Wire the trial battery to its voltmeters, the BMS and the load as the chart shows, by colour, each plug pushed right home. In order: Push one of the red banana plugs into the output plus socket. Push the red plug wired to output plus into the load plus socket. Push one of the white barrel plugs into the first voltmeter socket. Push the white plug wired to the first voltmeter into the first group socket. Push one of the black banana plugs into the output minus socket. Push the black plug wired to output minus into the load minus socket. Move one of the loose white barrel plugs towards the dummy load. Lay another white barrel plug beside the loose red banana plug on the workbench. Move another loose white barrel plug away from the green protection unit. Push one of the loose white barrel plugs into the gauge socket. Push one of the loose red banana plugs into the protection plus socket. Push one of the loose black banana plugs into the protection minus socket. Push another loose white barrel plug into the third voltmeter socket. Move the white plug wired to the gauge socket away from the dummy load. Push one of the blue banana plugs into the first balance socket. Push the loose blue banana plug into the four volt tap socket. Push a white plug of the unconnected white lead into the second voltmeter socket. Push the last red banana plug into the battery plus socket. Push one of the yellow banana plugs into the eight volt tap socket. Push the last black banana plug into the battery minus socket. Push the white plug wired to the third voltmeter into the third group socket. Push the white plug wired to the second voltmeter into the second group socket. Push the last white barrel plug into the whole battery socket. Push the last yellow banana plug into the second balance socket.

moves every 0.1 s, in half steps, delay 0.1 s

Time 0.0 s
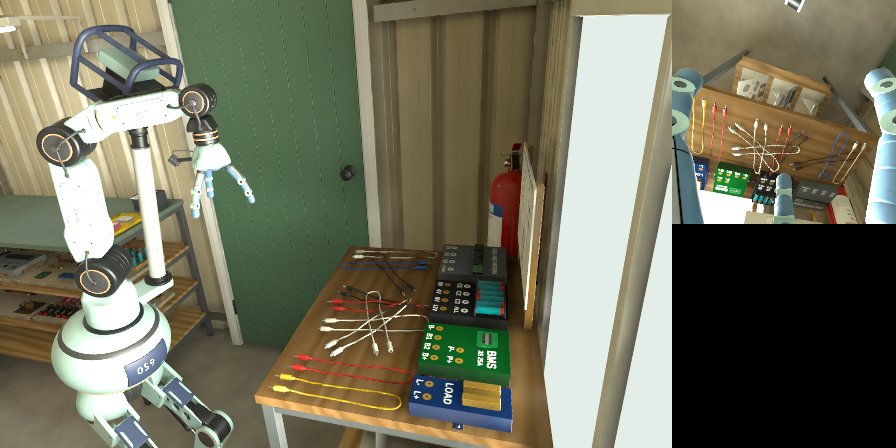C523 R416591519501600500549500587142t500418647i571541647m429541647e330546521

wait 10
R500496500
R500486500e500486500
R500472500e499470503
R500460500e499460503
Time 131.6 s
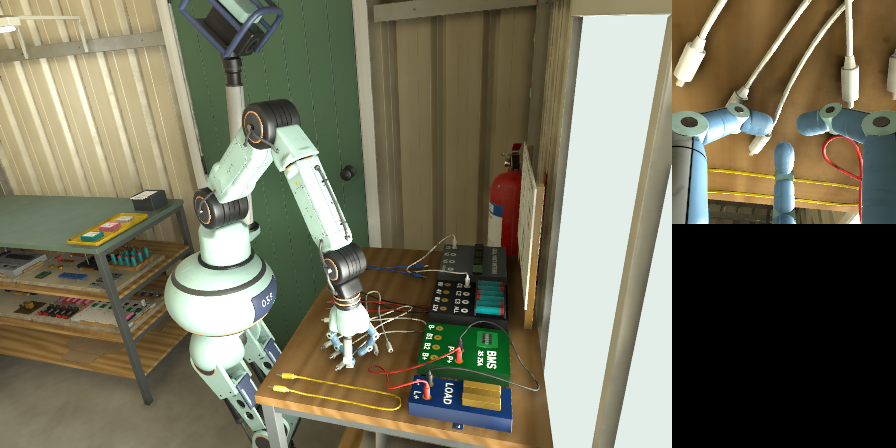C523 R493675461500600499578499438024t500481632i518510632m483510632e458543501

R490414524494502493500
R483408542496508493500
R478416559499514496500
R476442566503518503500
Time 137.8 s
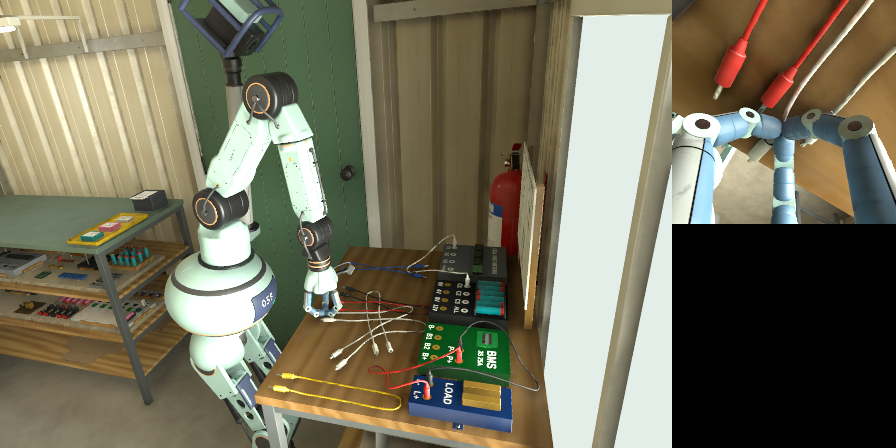C523 R476678510500600500491500400000t500489633i506503634m495503633e458531522

hold
hold
hold
R503498497
R504498493
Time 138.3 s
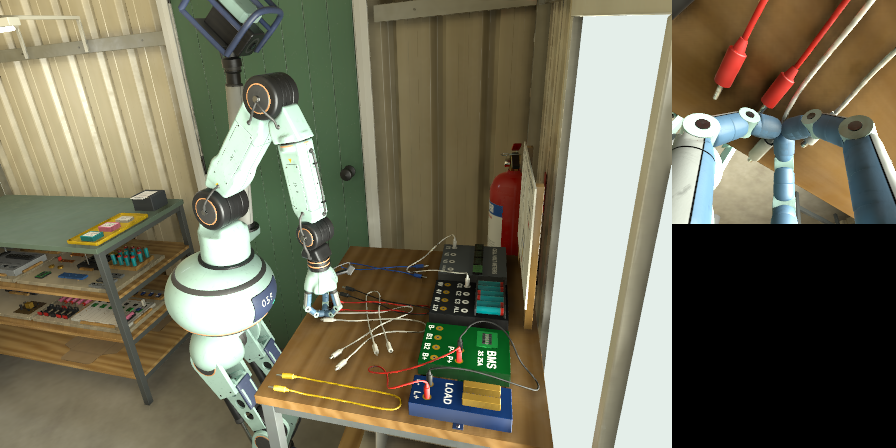C523 R476678510500600500491500400000t500488633i506503634m495503633e458531522

R503498491
R503498491
hold
R501500498
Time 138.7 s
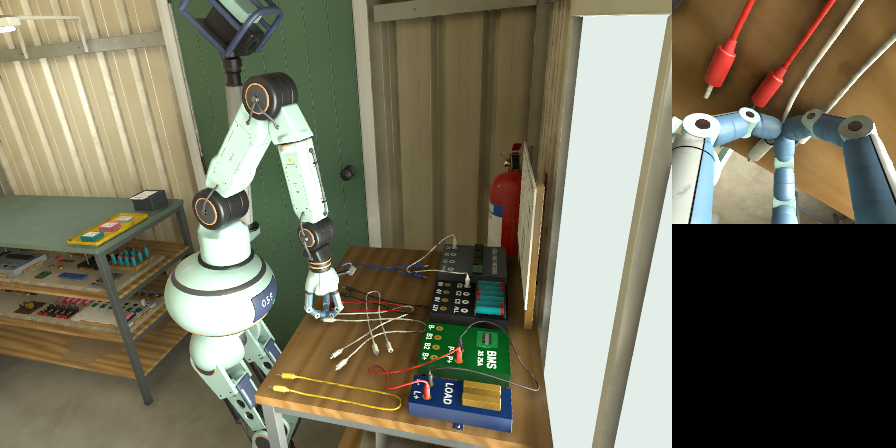C523 R477677508500600500491500400000t500489633i506503634m495503633e457531522

hold
hold
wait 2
Rt500502497i496498495m503498496
Rt500496499i505503498m494503498
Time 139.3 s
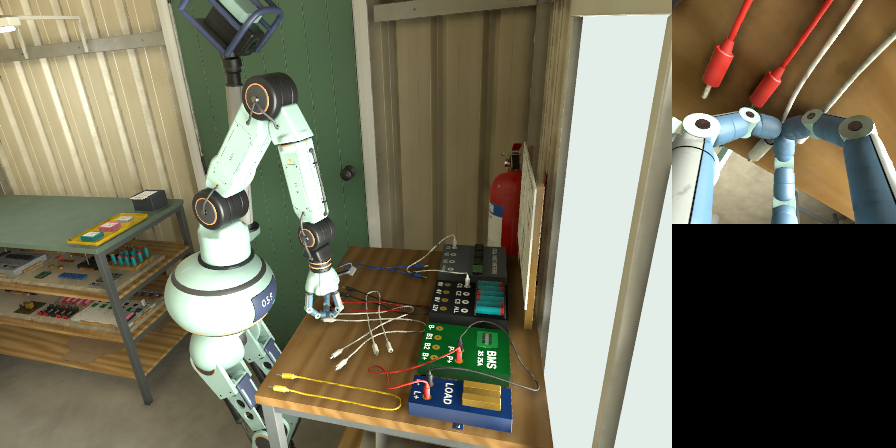C523 R477677508500600500491500400000t500488633i506503634m495503633e457531522

Rt500492499i510507499m488507499
Rt500492500i511507500m488507500
Rt500495500
Rt500499500i503502500
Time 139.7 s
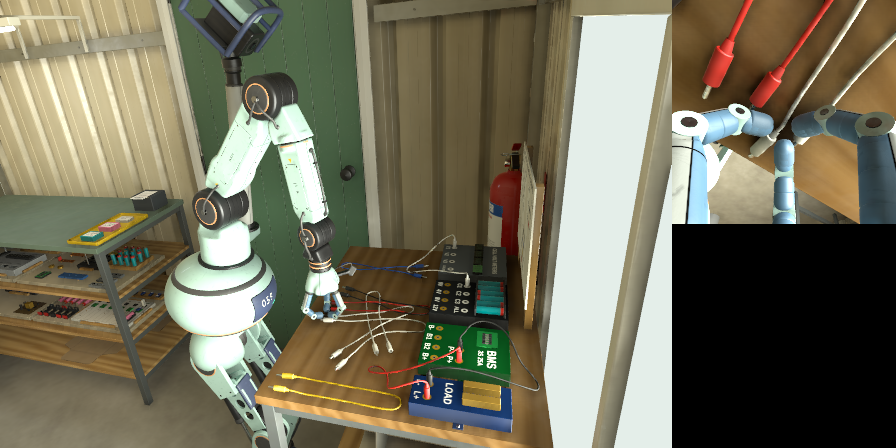C523 R477677508500600500491500400023t500480632i516509632m484510632e457531522

hold
hold
hold
R500498500
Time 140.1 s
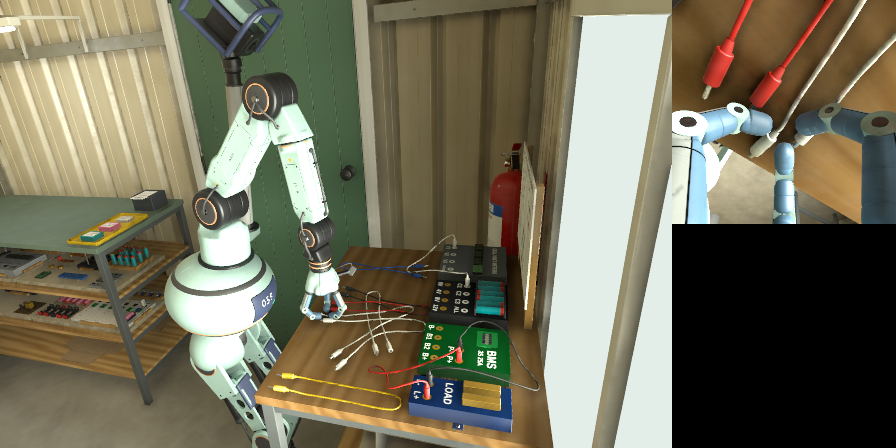C523 R477677508500600500491500400024t500480632i517510632m482510632e457531522

R500494500m501500500
R500490500
R500478500499502496500
R503464497496500493500
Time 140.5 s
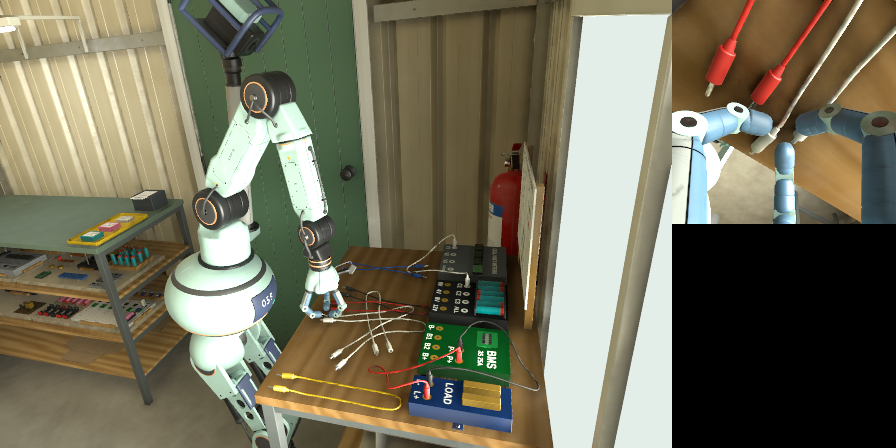C523 R477674508501600499490500400024t500480632i517510632m483510632e455528523

R516440483492490488500
R529424471489478484500
R538428460488460489500
R543444454489444497500
